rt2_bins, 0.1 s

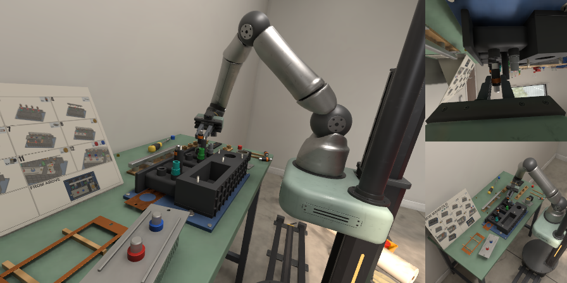R 447 80 130, -13 91 -39, -99 -14 -1, 19. Base. Camera 135 757 311, 35 -90 -26, -91 -39 12

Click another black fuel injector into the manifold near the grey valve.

0 128 127 125 128 128 128 254 128 128 128
